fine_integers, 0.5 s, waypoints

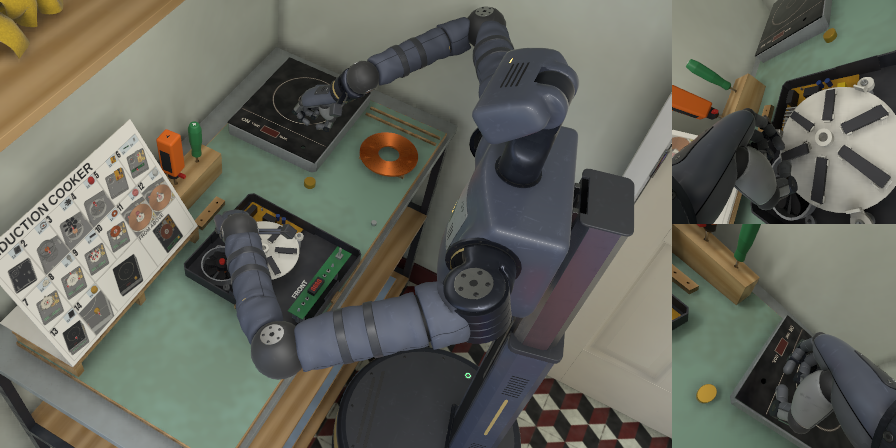R 493 -359 963, 0 0 -100, 99 -17 0, 7, tips 18 31 106, 18 63 108, 6 43 74, -10 40 66, -21 39 60. L 563 -2 901, 8 3 -100, -38 93 -1, 7, tips 17 -31 106, 18 -63 108, 7 -43 72, -10 -41 62, -22 -40 56. Base. Camera 209 910 2253, 9 -61 -79, -96 -25 8
49339,-35889,96320,24014,20228,-2,705,1790,3106,10587,1805,6294,10776,650,4329,7383,-964,4002,6583,-2113,3902,5956,56259,-235,90148,-5909,29966,146,671,1707,-3149,10599,1794,-6298,10796,651,-4341,7176,-974,-4057,6208,-2167,-3960,5617,0,0,0

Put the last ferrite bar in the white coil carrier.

49356,-35855,96324,24012,20224,-7,694,1798,3100,10588,1805,6287,10768,649,4405,7329,-967,4008,6583,-2091,3894,5960,55951,3148,90755,-14808,27378,108,698,1786,-3149,10599,1725,-6225,10808,650,-4371,7370,-976,-4096,6557,-2099,-3993,5876,-2,-1,1
